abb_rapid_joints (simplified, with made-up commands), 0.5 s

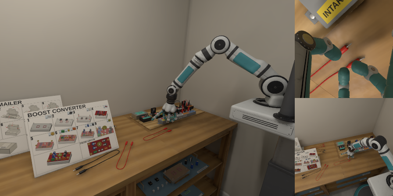R joints -25 49 95 -2 30 -148, 593 240 63, 9 2 -100, -99 10 -9, 23, tips 0 -20 133, 109 -35 133, 12 16 132, -11 16 133, -113 -36 129. Torso joints 814. Base. Camera -198 1065 570, 75 -59 -28, -61 -79 4
MoveAbsJ [-24.5,49.2,95.4,-1.9,29.7,-148.1], v10, fine, tool0;
g_MoveTo 23.1;
Set_thumb [0.0,-19.6,132.6];
Set_index [109.0,-35.2,132.8];
Set_middle [11.7,15.8,132.4];
Set_ring [-11.2,15.7,132.7];
Set_little [-112.7,-36.4,129.3];
Set_torso [813.9];
Set_base [0.0,0.0,0.0];

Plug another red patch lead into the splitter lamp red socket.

MoveAbsJ [-26.3,52.6,94.3,-1.8,27.7,-149.1], v80, fine, tool0;
g_MoveTo 23.3;
Set_thumb [0.0,-20.3,132.4];
Set_index [112.6,-36.3,129.3];
Set_middle [12.1,16.2,132.2];
Set_ring [-11.3,16.1,132.5];
Set_little [-113.1,-36.6,128.8];
